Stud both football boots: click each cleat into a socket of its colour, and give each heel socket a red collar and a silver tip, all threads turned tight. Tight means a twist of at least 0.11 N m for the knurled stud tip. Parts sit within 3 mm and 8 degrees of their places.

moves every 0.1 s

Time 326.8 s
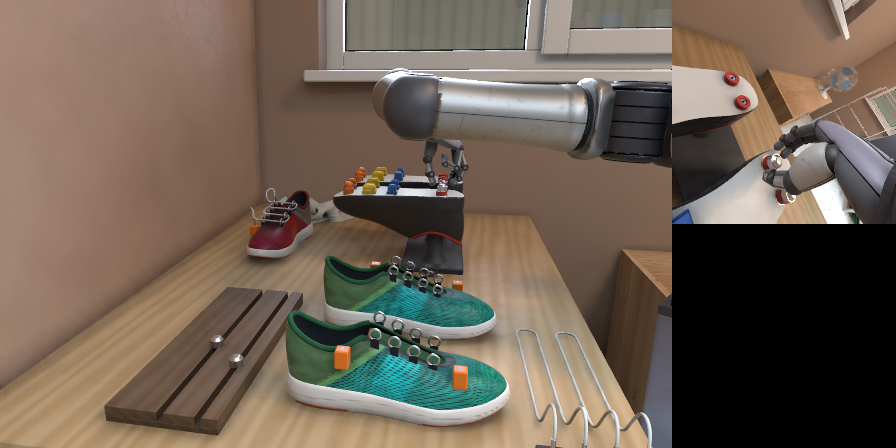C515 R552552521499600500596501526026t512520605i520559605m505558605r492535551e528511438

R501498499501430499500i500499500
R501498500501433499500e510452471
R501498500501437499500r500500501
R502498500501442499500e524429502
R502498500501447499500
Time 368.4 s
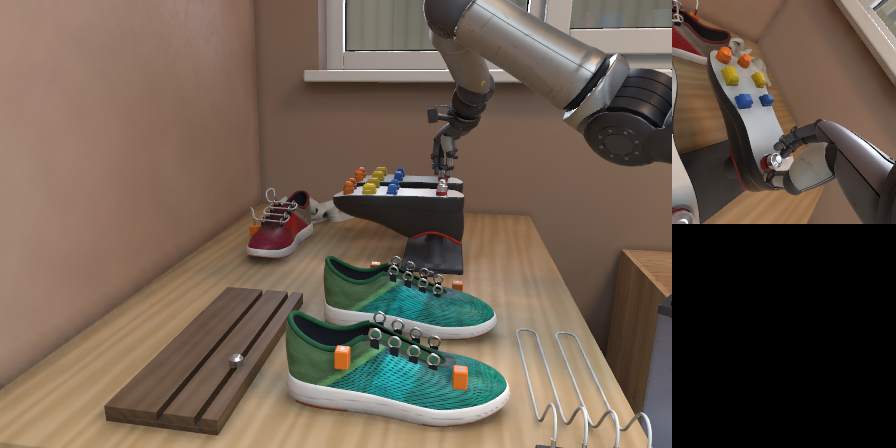C515 R557552544500600499470501595026t512520605i520558606m505558605r491534555e543478458

R500499500502433500500t500505500i500493500m500495500e512517541
R500499500502430500500e505536544
R500499499501439500500t500505500i500492499m500495500e501544540
R500499498500461500500t500505500i500492499m500494500
R500499497500483501500t500500499i500496500m500495500
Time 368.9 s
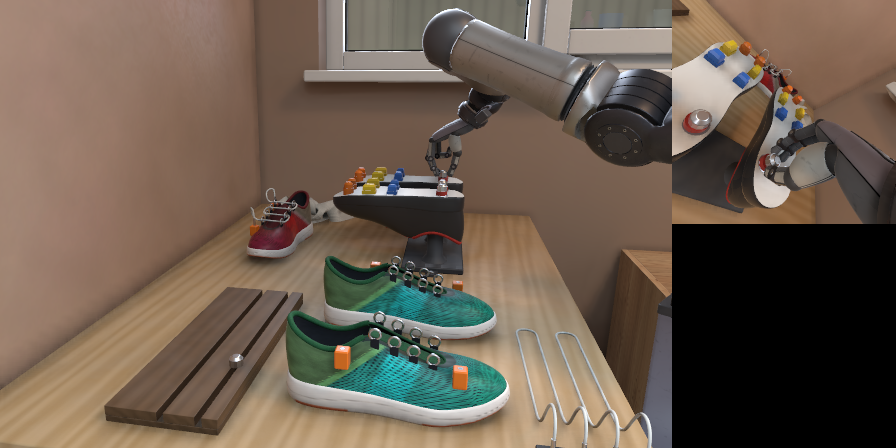C515 R557552545501600500410500544013t513525605i521550606m505551606r491534555e545489474

R500499497500498501500t500499500i499499500m500494500
R500499498500514500500i499499499
R500499498500535500500t500506499i499494498m500498498
R501499498500554500500t501511497i499492498m500496497r500500498
R501499497500566500500
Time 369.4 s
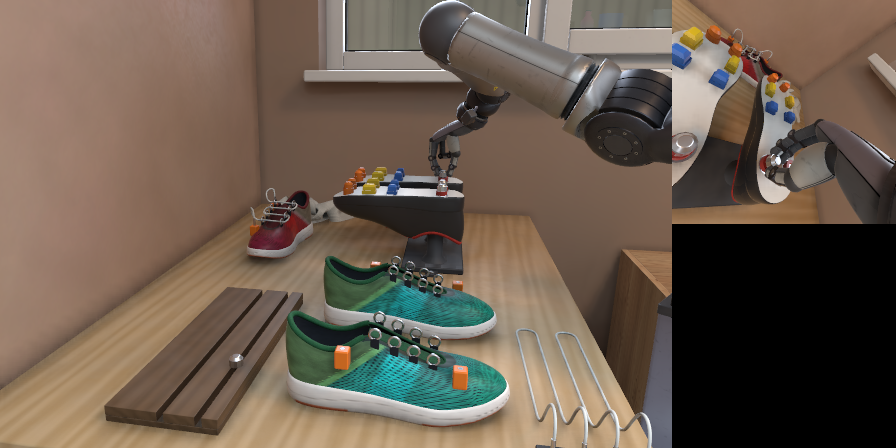C515 R557552545500600500433500575011t511525604i521549606m505549605r491534554e543486468

R501499497500567500500r500500497
R500499498500563500500t503510498m500495498
R500499498501559500500t503511497i498492497m499494497r500500498e482512468
R500499498501556500500r500500498
R499499498501554500500r500500498
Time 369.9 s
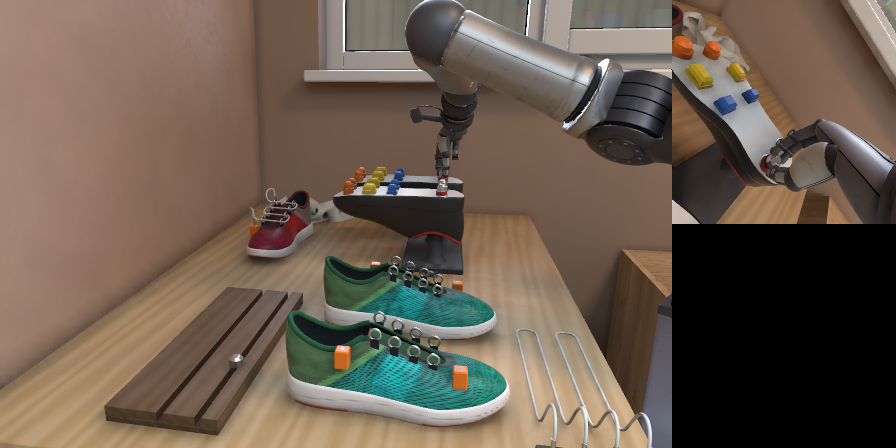C515 R557552544499600499514501599010t511526604i521549606m505549605r491534551e536487453

R499499498500555500500r500500498
R499499499500560499500
R499499499500565499500t504511497i497491497r500501498
R500499499500569499500
R500499499500571499500
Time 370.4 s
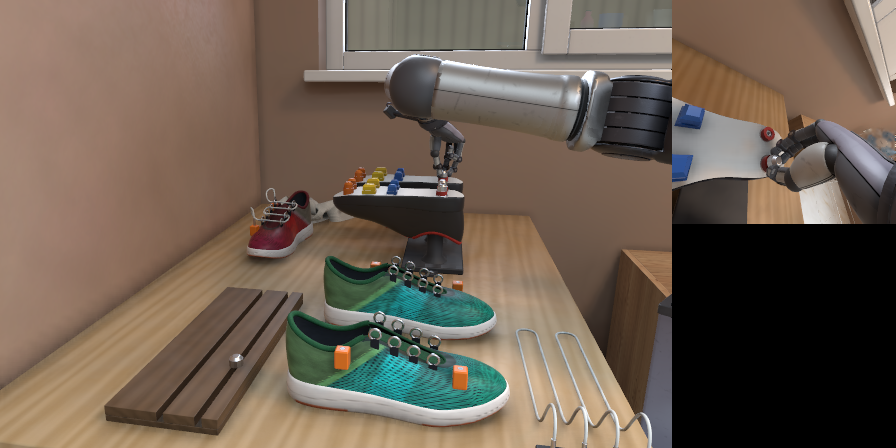C515 R557552544499600500585501553010t511526604i520549606m504549605r491535548e531505454

R500499499500571499500
R500498499500567499500t505511497r500501499
R500498498499547499500
R500498498499526499500
hold
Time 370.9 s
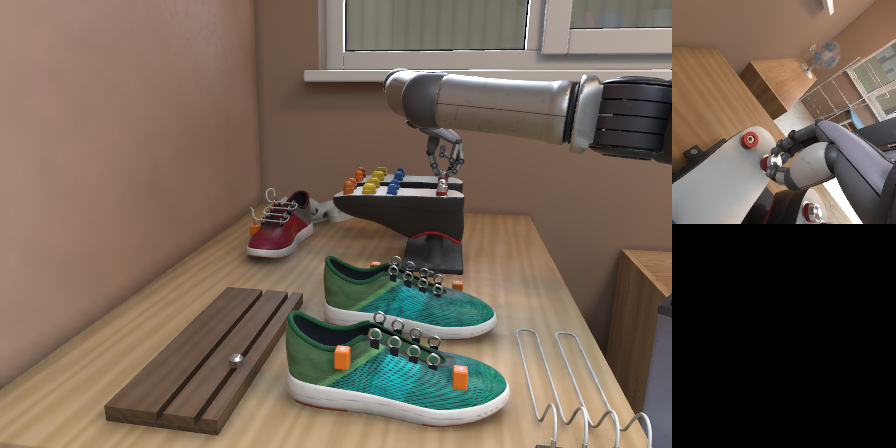C515 R557552544500600500599500485011t511526604i520549606m504549605r491536547e537511470

hold
hold
R500499499t504511497m500495498r500501500
R500499499500499500500t502505499i499495499m500498500
R500499499500497500500t500499500i500501500m500501500r500499500
R500499499500495500500t500498500i500502500m500502500r500499500
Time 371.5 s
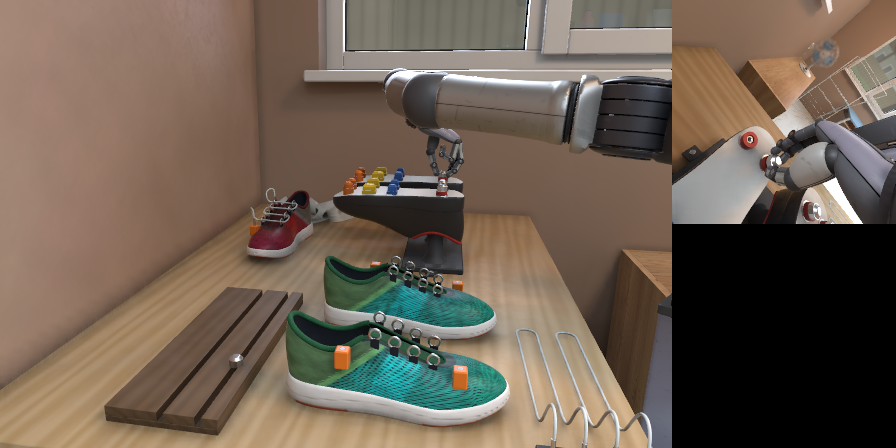C515 R557552544500600500599500486013t512525605i520551607m504550606r491536547e538511471

R500499499500490500500t500497500i500503500m500503500
R500499499500473501500t500497500i500503500m500504500
R500499499500453501500t500495500i499508499m500507500r500499502
R500499498500438500500t501498500i500506499r500499504
R500498497501432499500t501499500m501503500r500499506
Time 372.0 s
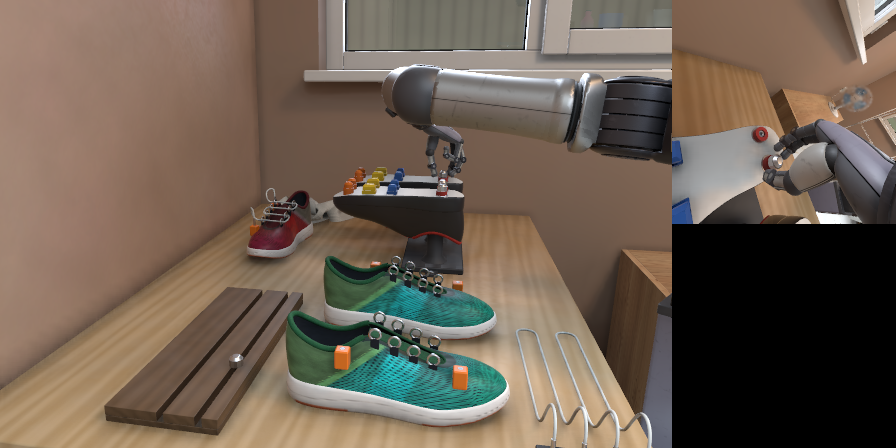C515 R557552544499600499593502538025t512520605i520558606m504558606r491534550e533508461

R501498498501432499500i500501500e492470463
R501498499501434499500r500500504
R502498500501438499500
R502499499501442499500i500499500e520442502
R503499500501446499500
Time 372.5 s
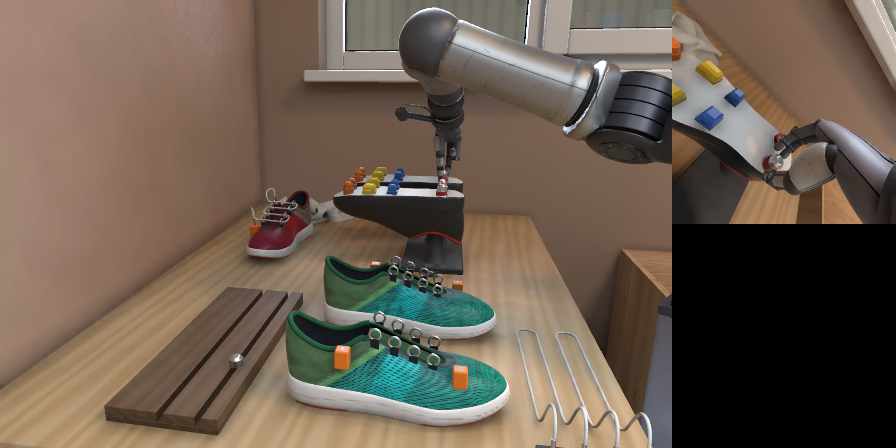C515 R557552544499600499528501596025t512520605i520558606m505558606r491534555e534491451

R503499500501448499500
R503499500501448499500
R501499499501445499500e525481529
R500499500501439500500e519498535
R500499500502434500500t500505500i500494500m500494500e510518540
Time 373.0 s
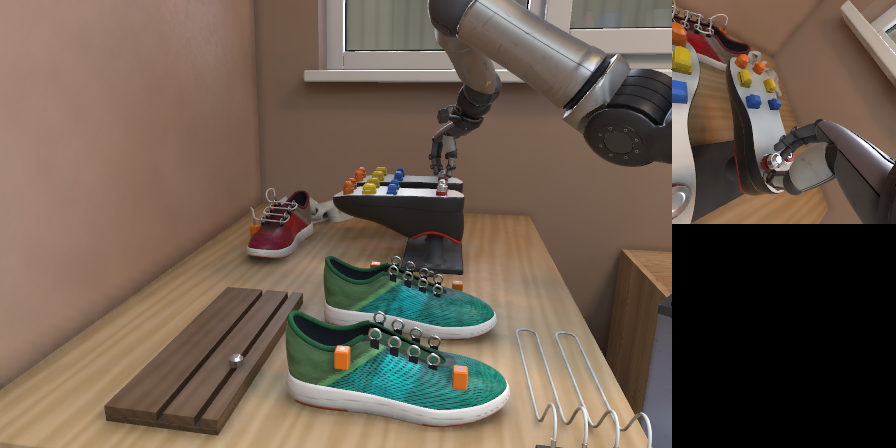C515 R557552544500600499453501588025t512521605i520558606m505558606r491534555e545477461

R500499500502430500500e504537544
R500499499502440500500t500505500i500494500m500494500e501543539
R500500498500461500500t500505500i500494500m500494500
R500499497500483500500t500499500i500494500m500494500
R500499497500498500500i500498499m500494499
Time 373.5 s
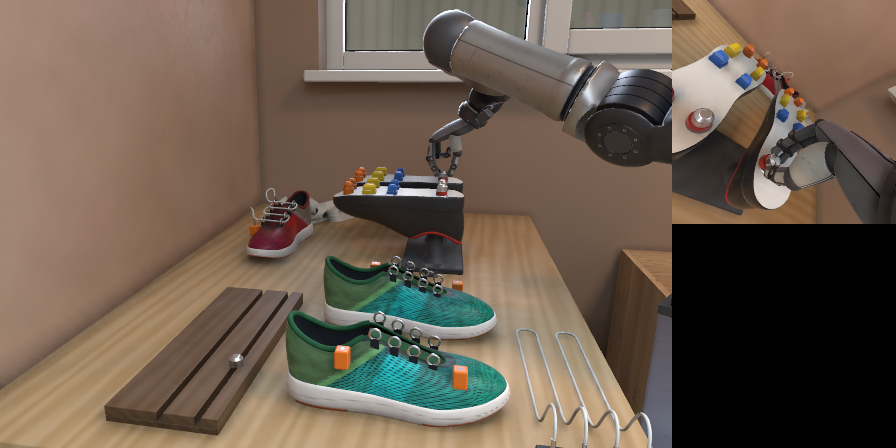C515 R557551545500600500410500543013t513524605i520550607m505549606r491534555e546489474

R501499498500513500500t500505499i499496499m500498499
R501499498500535500500t501510498i499494498m500497498r500500499
R501499498500554500500t501514496i499492497m500495496r500500498
R501499497500566500500t501511497i499493497m499494497
R500499497500567500500t502511497r500500498
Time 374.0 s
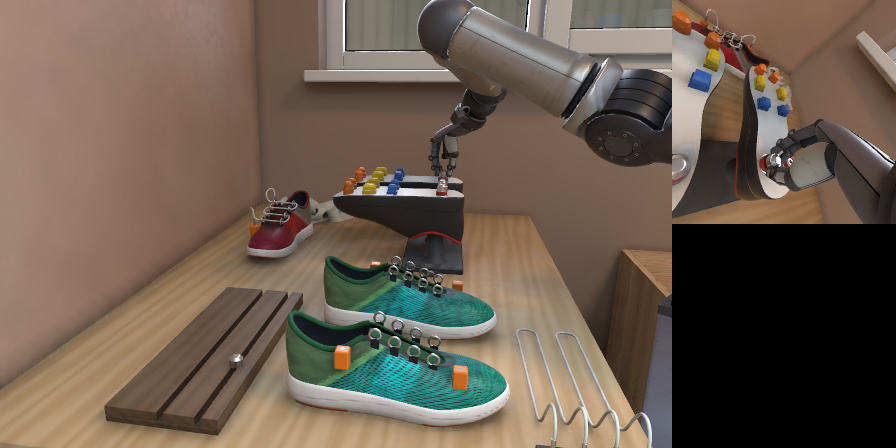C515 R557552545500600499449501586011t511526604i521549606m505549605r491534553e542485465

R500499497500564500500t503512497i498493498r500500498
R500499498501559500500r500500498e481512468
R500499498501556500500i498492497r500500498
R499499499501554500500i498491497m500493497r500500498
R499499499501556500500
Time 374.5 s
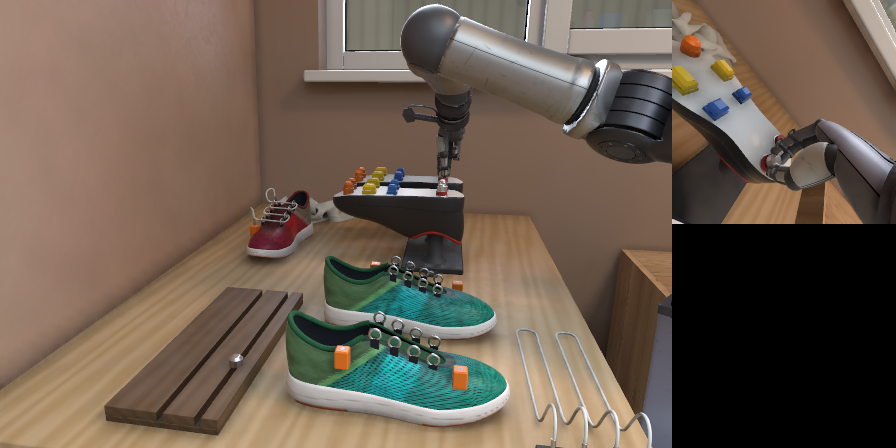C515 R557552544499600499529501596010t511527604i521550606m504549605r491534550e534490452

R499499499501560500500t504511497r500501498
R499499499500565499500
R499499499500568499500
R500499499500571499500r500501498
R500499499500571499500
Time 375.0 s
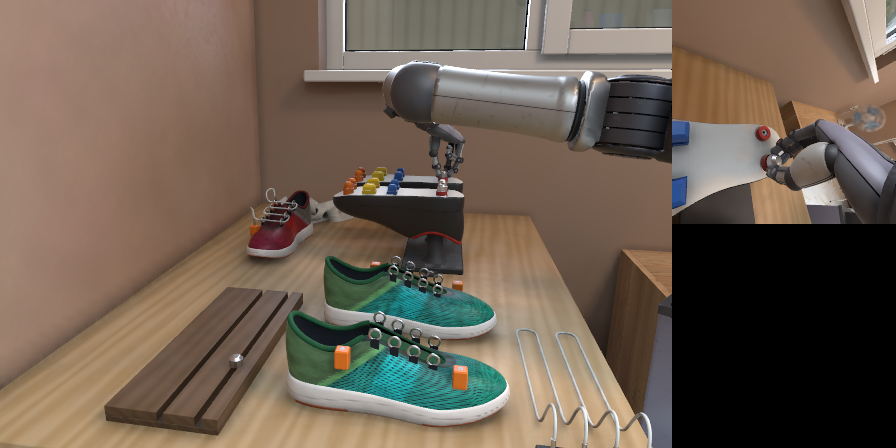C515 R557552544499600500594501535010t511527604i521550606m504549606r491536547e532507457

R500499499500567499500
R500498499500547499500
R500498499500526499500
hold
hold
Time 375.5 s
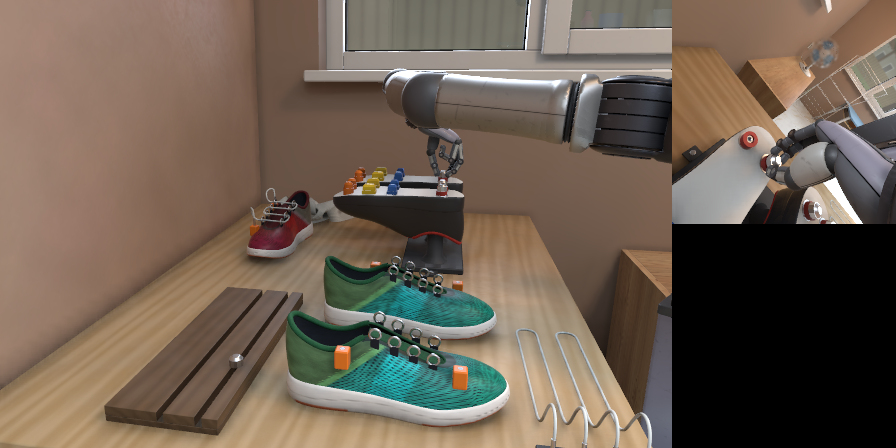C515 R557552544500600501599500484010t511527605i521550606m504549605r491536547e537510471

Rt505511496m500494497
Rt505511497
R500499500499499500500t502505499i499496499m500497499
R500499500499498500500t499500500i500501500m500501500
R500499500500496500500t500499500i500502500m500502500
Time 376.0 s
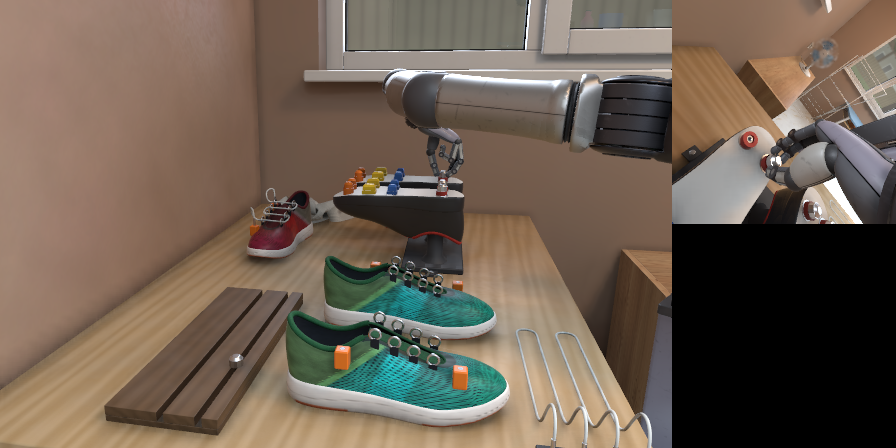C515 R557552544500600500599500485013t511525605i521551606m504550606r491536547e538510471

R500499499500493500500t500497500i500503500m500503500
R500499499500480501500t500496500i500503500m500504500
R500499499500460501500t501494500i500507500m500508500r500499502
R500499498500443500500t501497500r500498505
R500498498500433499500m501504500r500498505
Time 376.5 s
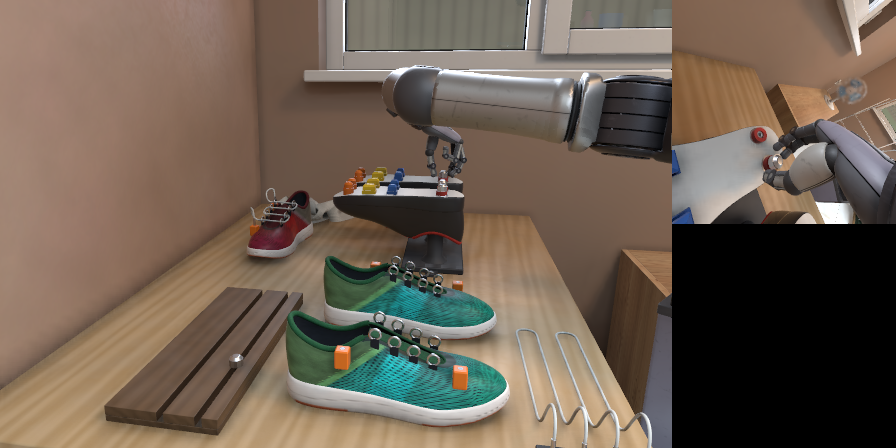C515 R557552545499600500595501530026t512520605i521558606m504558606r491534550e533509462

R501498498500432499500i499501500r500499505e489475459
R501498499501433499500t501500500i499499499r500500504
R501498499501436499500
R502498499501441499500
R503498499501445499500r500500501e526441509
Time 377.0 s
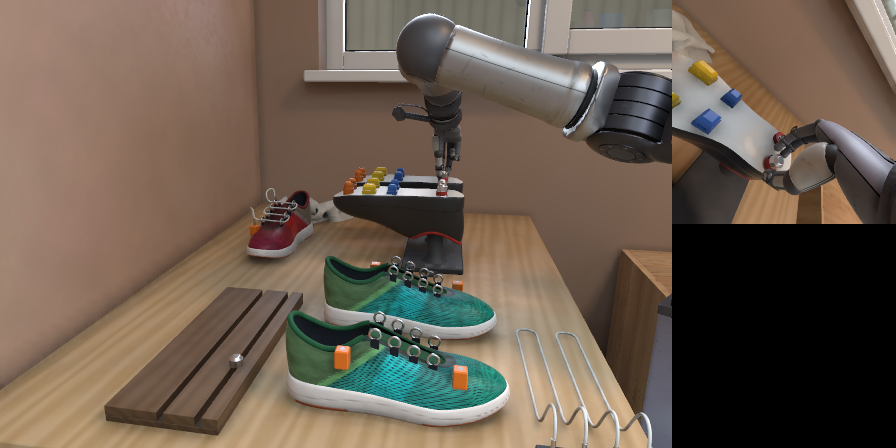C515 R556552544499600499534501594026t513520605i520558605m505559606r491534555e533493451

R504499500501448499500
R503500500501448499500e526466522
R502500500501447499500e518486525
R500499500501441500500
R500499500502436500500t500505500i500497500m500495499
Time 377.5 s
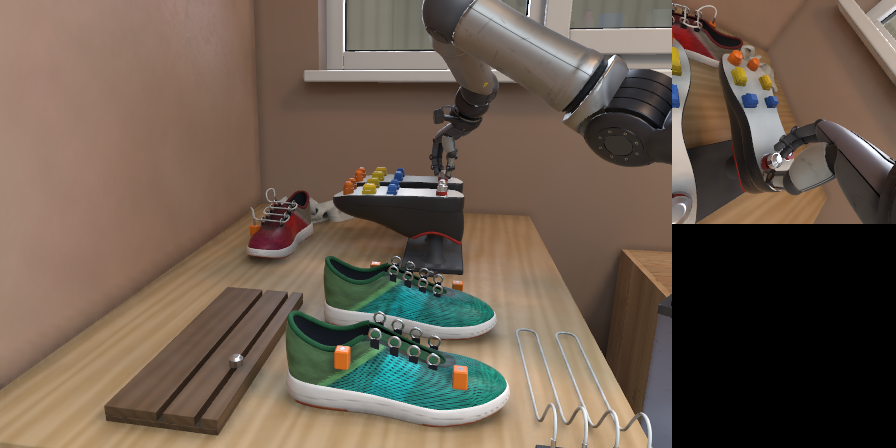C515 R557552544500600499468501595026t513520605i520558605m505559606r491534555e543479460

R500499500502431500500i500496500m500494499e513521544
R501499499502433500500t500505500i500496500m500494500e507537544
R500499499501452500500t500505500i500496500m500495500
Rt500505500i500496500m500495500
R499499497500494501500t500500499i500495500m500495500
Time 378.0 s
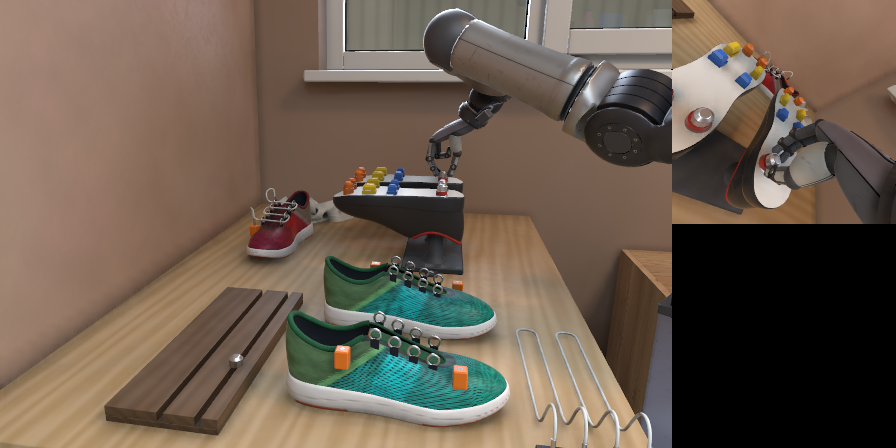C515 R557552545500600500410500543013t513525605i520552605m505550605r491534555e546489474

R500499497500506500500t500500499i501500500m500495500
R500499498500526500500t500507498i500499499m500499499
R500499498499547500500t501512498i499497499m500497498r500500498e485488468
R500499497500562500500t501513497i499496499m500496497
R500499497500568500500t503513496i499495498r500500497
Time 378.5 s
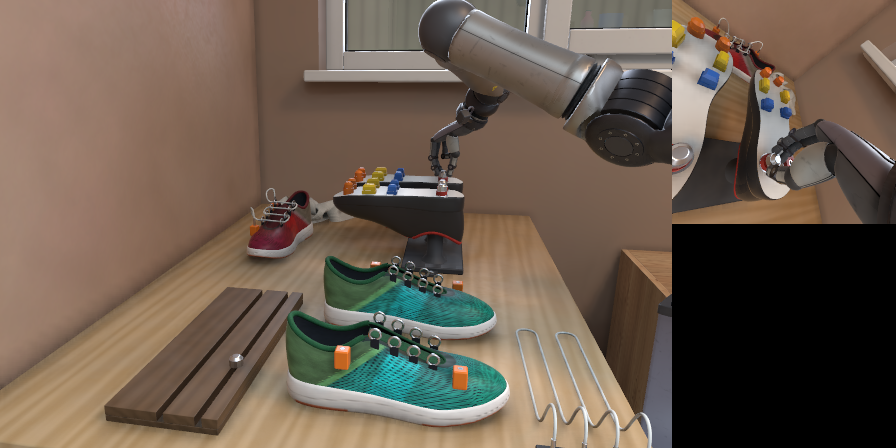C515 R558552545500600499435500576011t511527605i520551605m506549605r491534554e542486466

R499499498500565500500i499494498m499495497
R499499498501561500500m499494497r500500498
R499499499501557500500r500500498
R498498499501554500500
R498499500501553500500t504511497r500500498
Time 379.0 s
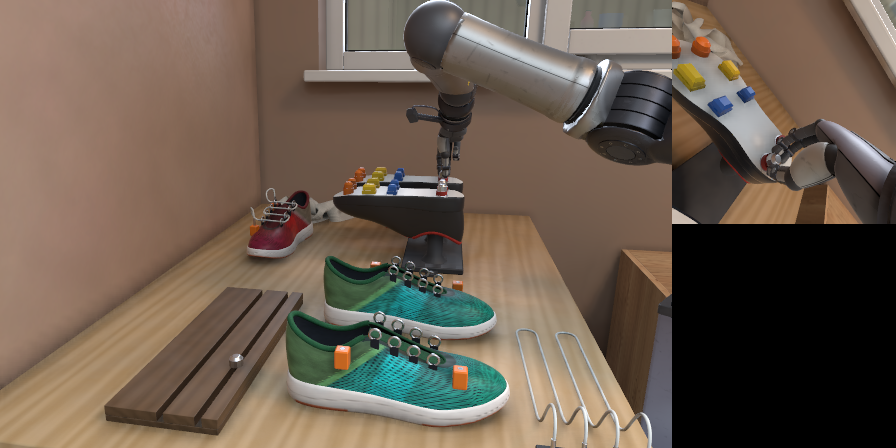C515 R558552544499600499522501598010t511528604i520552605m505550605r491534551e535488452

R498499500501556499500
R499499500501562499500t505511497r500501498
R499499500501567499500
R499499500501570499500
R499499500501571499500t506512497r500501498
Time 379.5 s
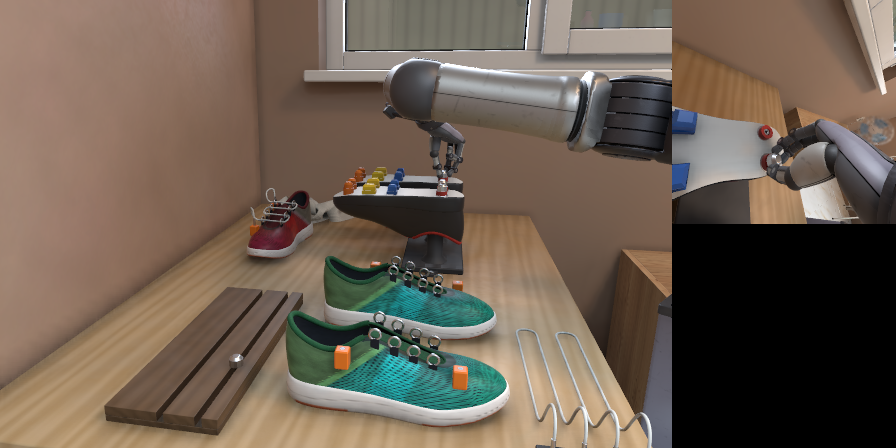C515 R557552544499600499589501545010t511528604i520551605m505550605r491535548e531506455

R500499500500572499500
R500498500500558499500
R501498500500536499500
hold
hold
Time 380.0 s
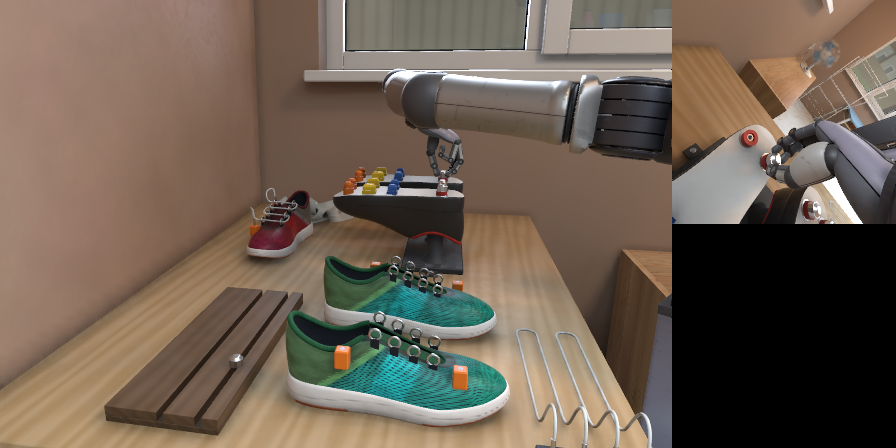C515 R557552544500600500599500485010t512528605i520552605m505549605r491536547e537511471

R501499500i498493498r500501500
hold
Rt503508498i499495499m500496499
Rt501502500i500498500m500499500r500499500
R501499500500498500500t500499500i501501500m500501500
R501499500500495500500t500498500i500502500m500502500
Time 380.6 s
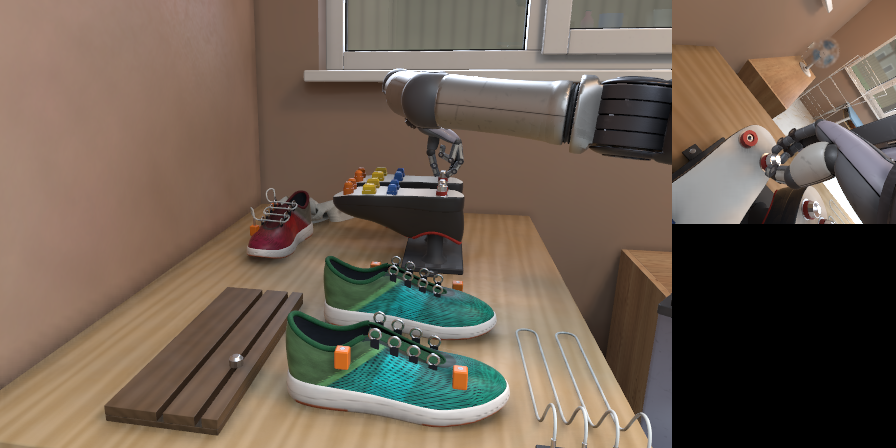C515 R557552544500600500599500485012t512526605i520552606m505550605r491536547e538511471

R501499500500488500500t500497500i500504500m500504500
R500499500500470500500t500496500i500505500m500505500
R500499499500451500500t501495500m500507500r500499504
R500499498500437500500m500505500
R501498497501432500500t500499500r500499505
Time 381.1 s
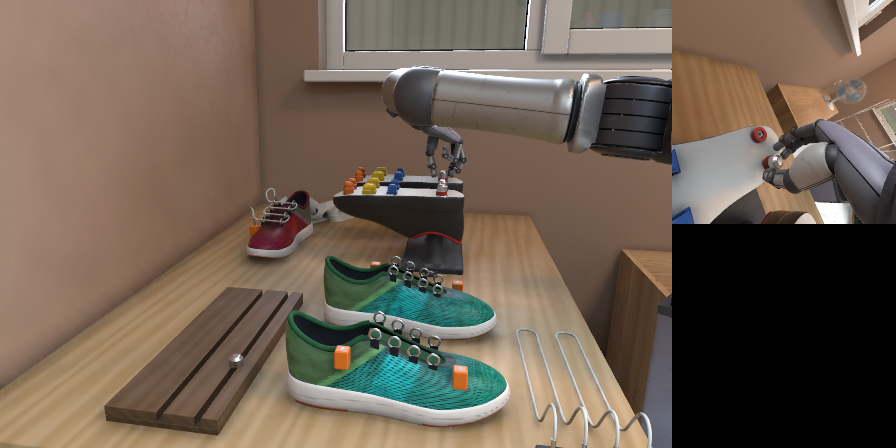C515 R557552544499600499595501531025t513521605i521558606m505558605r491535550e533508460

R501498498501432499500i499500500r500499505e493469464
R501498499501434499500
R501498500501439499500r500500503
R502498500501443499500e521441503
R503499500502447499500
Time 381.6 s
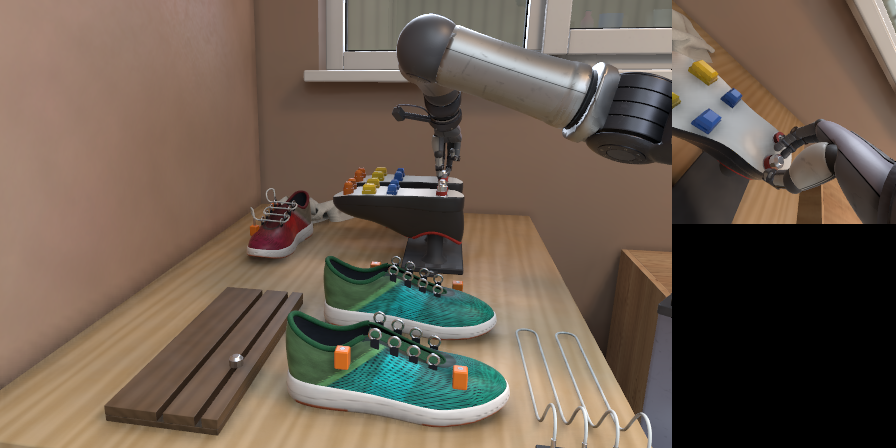C515 R556552544499600499534502594025t512521605i520558606m505558605r492534555e534490451

R503499499502448499500e530454520
R503500499501448499500e522477523
R502499499501444499500
R500499500501438499500e514505536
R499499500501433500500t500507500i500494500m500495500e514514542
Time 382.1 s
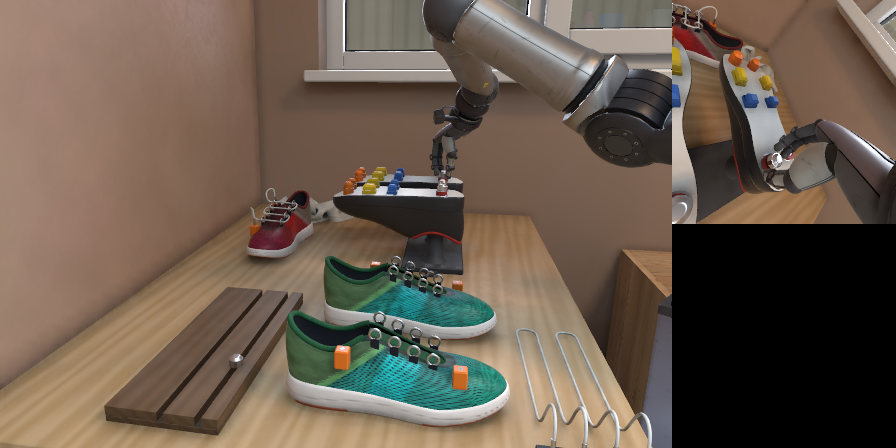C515 R557552544500600499459501591025t512521605i520558606m505558605r491534555e543479461

R500499500501430500500e509531546
R501499499501442500500t500507499i500493499m500495500e505537539
R501499498501464500500t500502499i500493499m500495500
R500499498500485500500i500497500m500495500
R500499498500499501500i500499500m500495500
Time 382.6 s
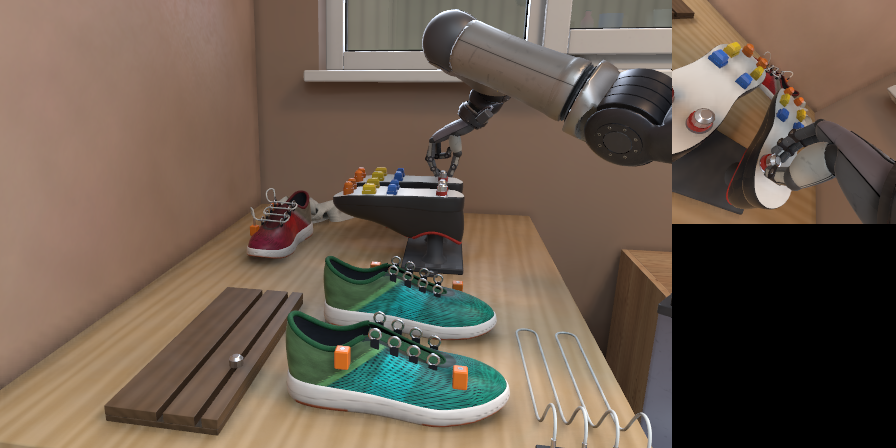C515 R557552545500600500410500544013t512525605i520551606m505551605r491534555e545489474

R500499498500515500500
R500499499500537500500t501506499i499496499m500498499
R500499498500556500500t501510497i499493498m500497497r500500498
R500499497500566500500i499494498m500497498
R500499497500567500500t502510497i499494498r500500497
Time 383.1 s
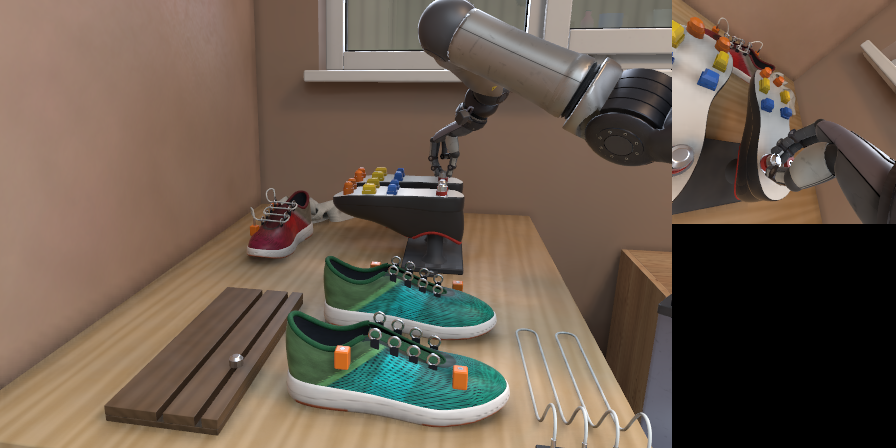C515 R557552544500600499443500582011t511526604i520550606m505550605r491534554e542485464

R500499498500563500500t503510497m500495498e482503462
R500499499501558500500t503511497i499492498m500494498r500500498
R500499499501555500500t503512497r500500498
R499499499501553499500r500500498
R499499499500554499500t504512497m500494497r500500498
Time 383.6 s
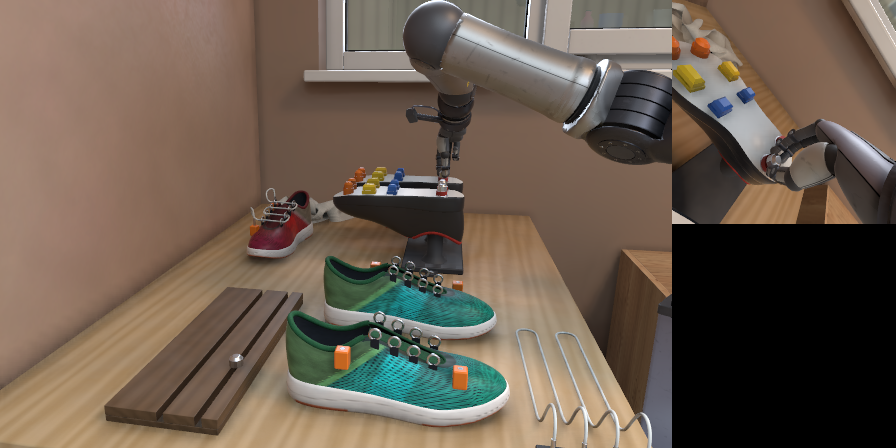C515 R557552544499600499522501597010t511527604i521550606m505550606r492534551e534490452

R499499499500559499500
R499499499500564500500r500501498
R500499499501568499500
R500499499500571499500
R500499499500572499500
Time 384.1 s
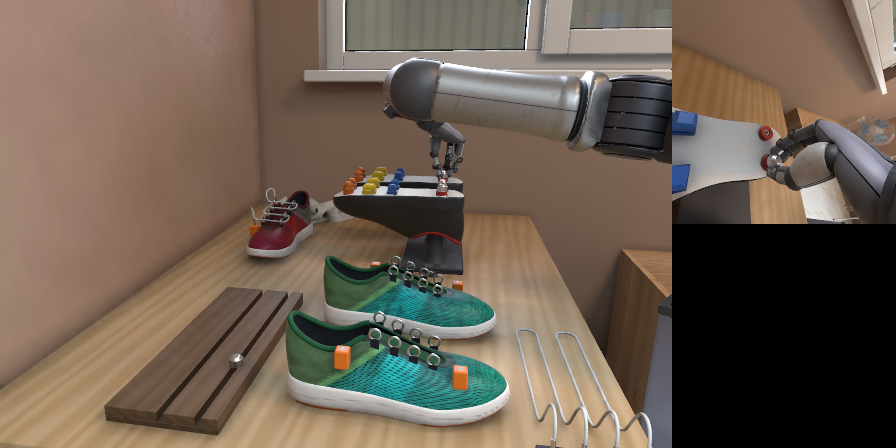C515 R557552544499600500589501545010t511527604i521550606m505550605r491535548e532507457

R500499499500567499500t506511497i497492497r500501499
R500499499500547499500
hold
R500498499499509500500
hold
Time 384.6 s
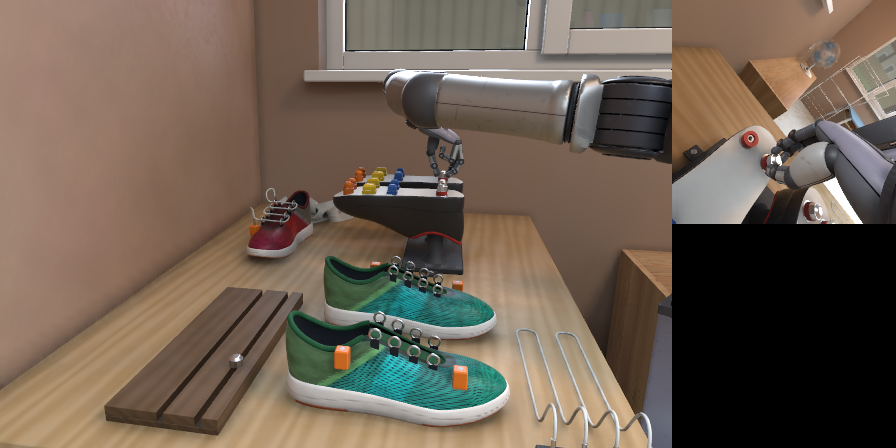C515 R557552544500600501599500485011t513527605i520550606m505550605r491536547e537510471

R500499499499501500500
hold
hold
Rt503511497
R500499500500499500500t501505499i499496499m500497499
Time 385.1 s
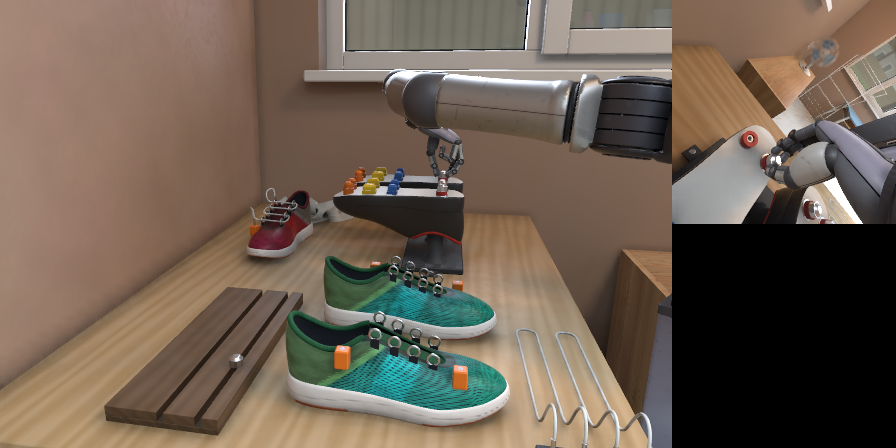C515 R557552544500600500599500484011t513526605i520551606m505550605r491536547e538511471

R500499500500498500500t500499500i500501500m500501500
R500499500500495500500t500499500i500502500m500502500
R500499499500490500500t500497500i500503500m500503500
R500499499500472500500t500496500i500503500m500503500
R500499499500453500500t500495500i500507500m500506500r500499502
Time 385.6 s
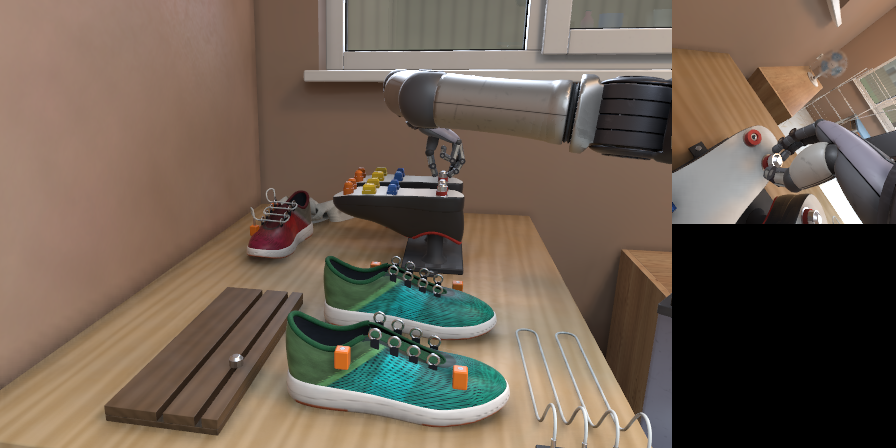C515 R557552545500600500600500502019t513522605i520555606m505554605r491536547e536510468

R500499498500438500500t500497500i500505500r500499504
R501498497500432500500i500503499r500499504
R501498498501432499500i500500499r500499505e492470463
R501498499501433499500r500499504
R502498500501438499500
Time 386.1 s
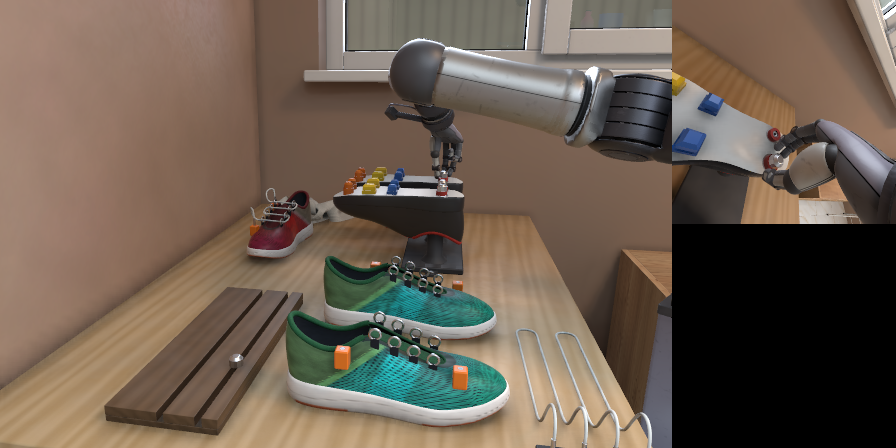C515 R556552544499600499557502582025t513520605i520558605m505558605r492534554e531500452

R502498499501443499500r500500502e521442502
R503498500501446499500
R503499499502448499500e531453519
R503500500501448499500
R502500499501445499500
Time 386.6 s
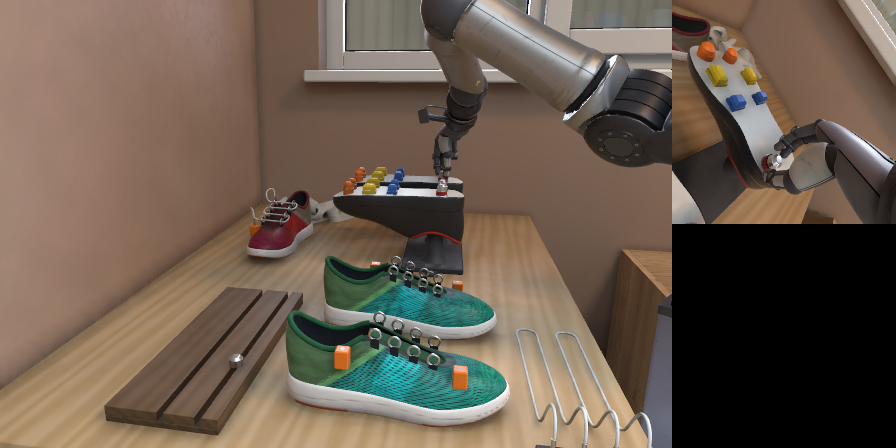C515 R557552544499600499485501599025t513520605i520558605m505558605r492534556e541479456

R501500500501439499500e519497536
R500499500501434500500t500506500i500495500m500495500e511517541
R500499500501430500500e502540544
R500499499501440500500t500506500i500495500m500495500e500544539
R500499498501461500500i500495500m500494500
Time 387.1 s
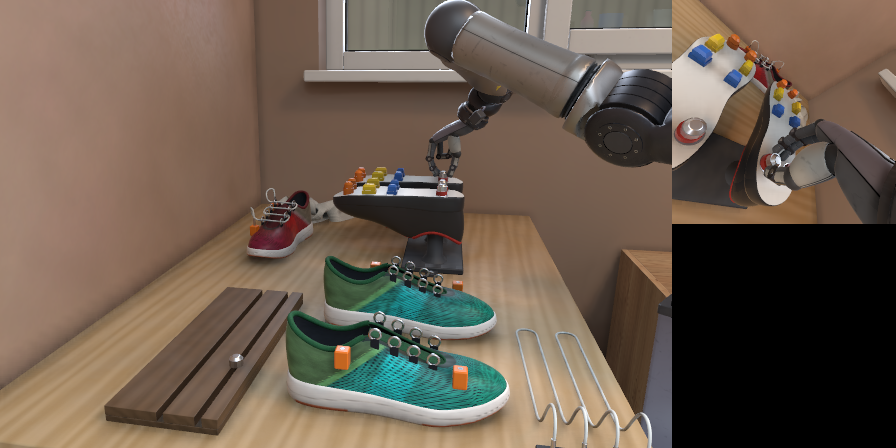C515 R557552545501600500414501551016t513525605i520553605m505553605r492534556e545486472

R500499498500483501500t500501499i500495500m500495500
R500499498500498501500i500495500m500494500
R500499498500513500500t500505499i500499499m500499499
R500499498500534500500t500510498i499497499m500497498r500500499
R501499498500554500500t501514496i499496498m500496497r500500497
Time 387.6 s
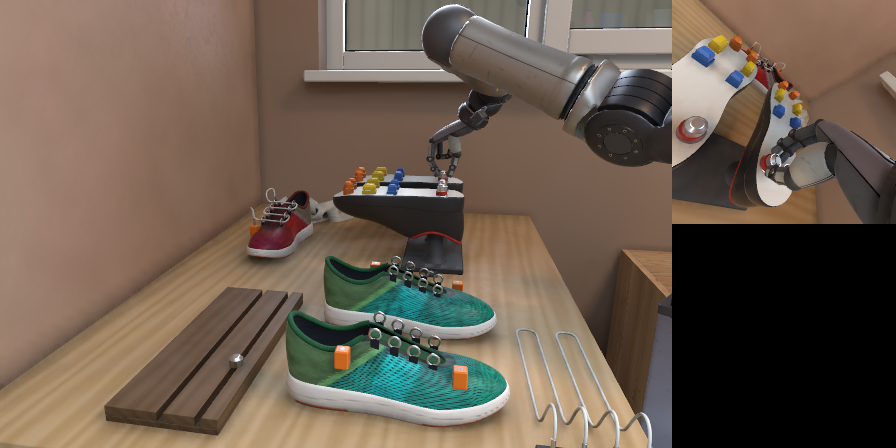C515 R557552545500600500421500561012t512526605i520551606m505550605r492534555e545487472

R500499498500566500500t502514496i499494498m500494497
R500499498500567500500r500500498
R500499498500563500500r500500498
R500499498501559500500r500500498e481512468
R499498498501555500500
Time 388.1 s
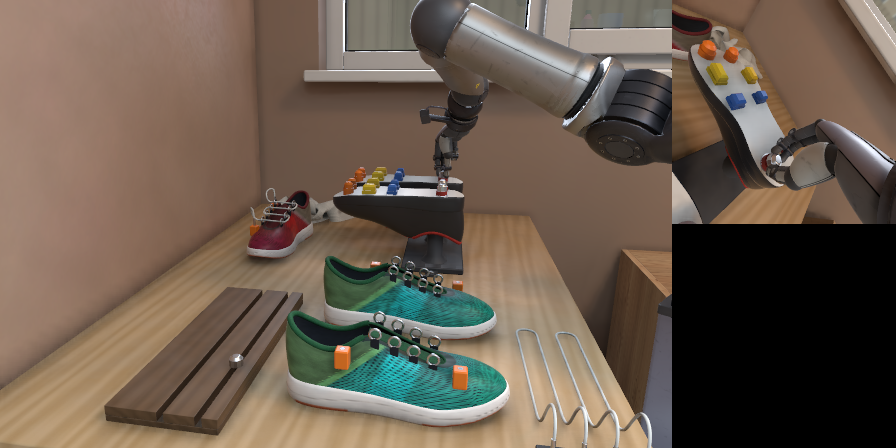C515 R558552544499600499499501600011t512527604i521551605m506550605r492534551e538484456

R499499499501554499500t504512496r500500498
R498499499500554499500
R499499499500558499500
R499499499500563499500t504512497m499493497r500501498
R500499500501568499500
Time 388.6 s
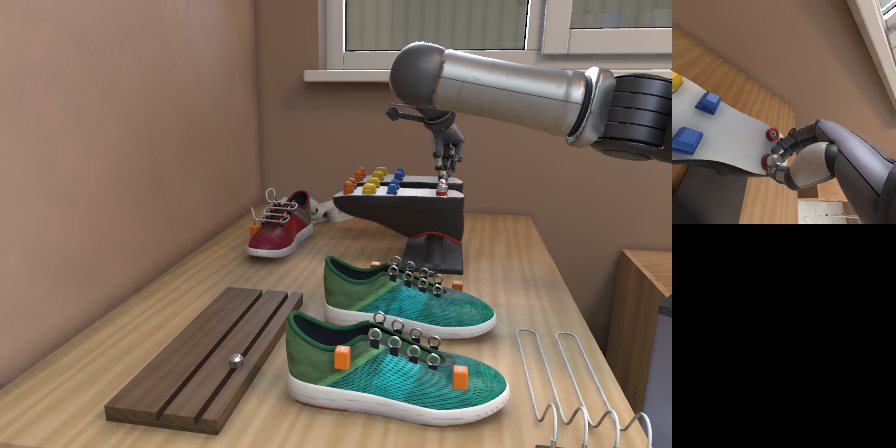C515 R557552544499600499571501570011t512527604i521551605m505551605r492535549e531501452

R500499500501570499500
R500499500500572499500
R500498499500568499500t505511497i498493498r500501499
R501498499500550499500
hold
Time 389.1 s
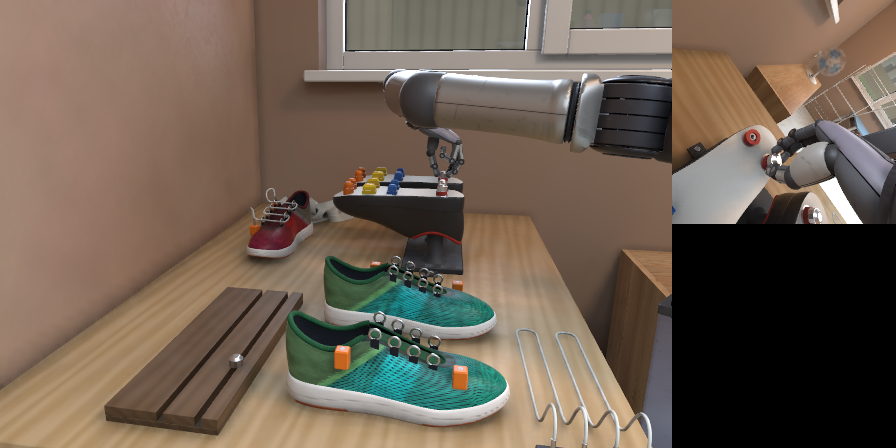C515 R557552544500600501600500493011t512527605i520551606m505550605r492536547e536510469

hold
hold
hold
hold
Rt502506499i499496499m500497499
R500499500500498500500t499500500i501500500m500499500
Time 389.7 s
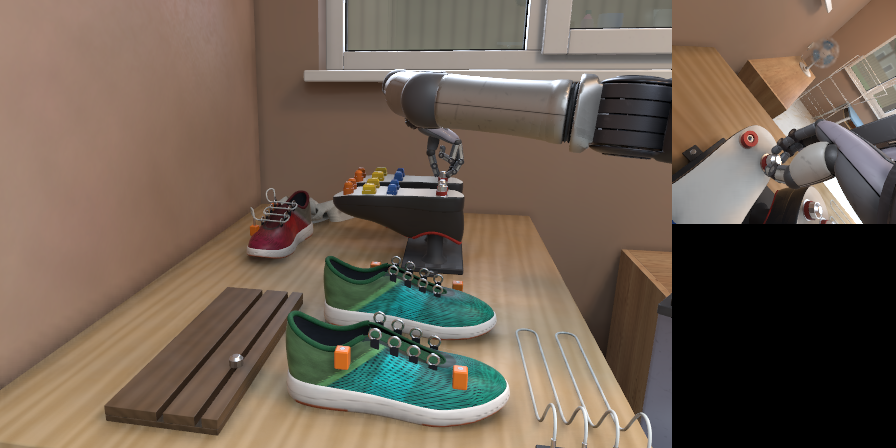C515 R557552544500600500599500485012t513526605i520551606m505550605r492536547e537510471

R500499500500495500500t500499500i500502500m500502500
R500499500500490500500t500498500i500503500m500503500
R500499499499472500500t501497500i499504500m500504500
R500499499499453500500t500494500i500506500m500506500r500499502
R500499498500438500500t500496500i500504500r500499504
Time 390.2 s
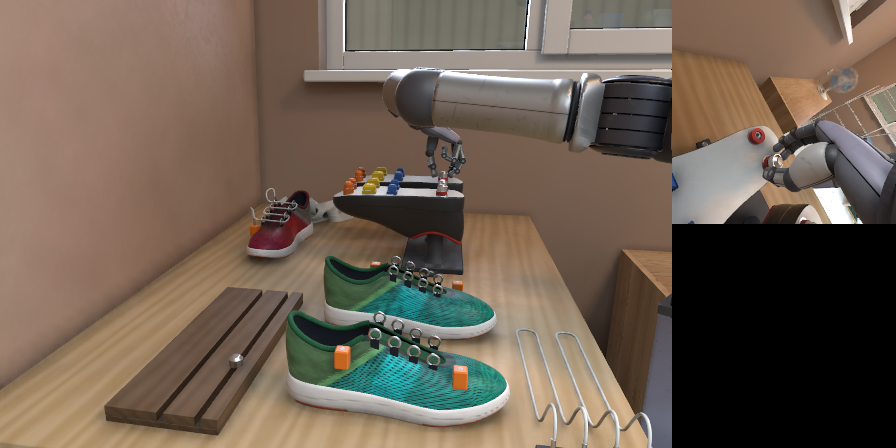C515 R557552545499600500598501519023t513521605i520557606m505556606r492535548e534509465

R501499497500432500500r500498505
R501499498501432500500r500499505e492470463
R501498499501434499500r500499504
R502498499502438499500r500500503
R502498499501443499500
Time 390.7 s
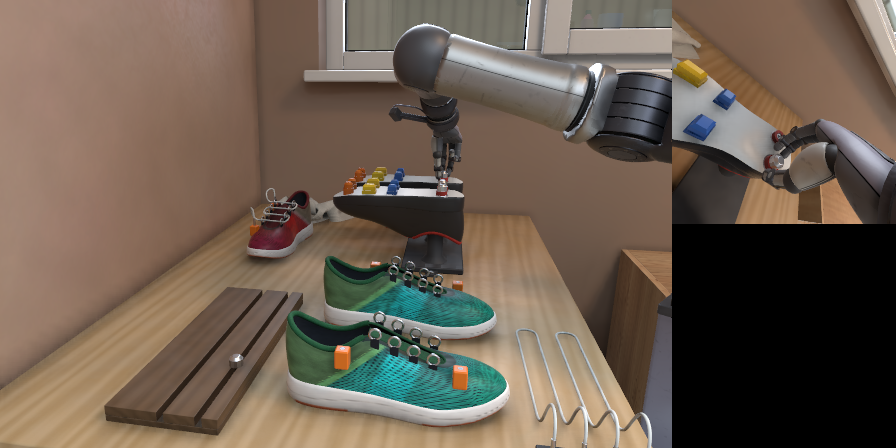C515 R556552544498600499542501591025t513520605i520558606m505558606r492534555e532496451

R503498499501446499500e529441513
R503499500501448498500t500500499
R503500500501448499500e523475523
R501500500501445499500e517492527
R501499500501439500500
